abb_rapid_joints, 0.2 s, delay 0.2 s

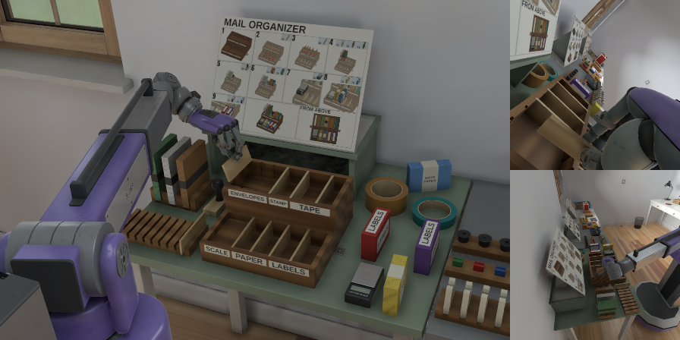R joints -19 86 204 -55 -107 99, 694 42 975, -11 -36 -93, 2 -93 36, 3, tips 15 38 122, 23 56 121, 6 56 122, -8 29 66, -17 31 58. Torso joints 676. Base. Camera -531 -626 1822, 75 38 -54, 41 -91 -7
MoveAbsJ [-18.5,85.6,203.7,-54.9,-107.2,99.4], vmax, fine, tool0;
g_MoveTo 2.6;
Set_thumb [15.2,38.2,121.6];
Set_index [23.2,55.6,121.4];
Set_middle [5.9,56.0,122.4];
Set_ring [-8.1,28.7,65.7];
Set_little [-17.0,31.1,57.9];
Set_torso [675.7];
Set_base [0.0,0.0,0.0];

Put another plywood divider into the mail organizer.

MoveAbsJ [-14.0,84.6,221.8,-56.4,-102.3,97.6], vmax, fine, tool0;
g_MoveTo 0.0;
Set_thumb [16.2,45.2,119.2];
Set_index [22.7,53.1,121.3];
Set_middle [6.1,52.6,120.4];
Set_ring [-8.2,28.5,64.9];
Set_little [-16.3,31.1,59.0];
Set_base [0.1,0.1,0.0];
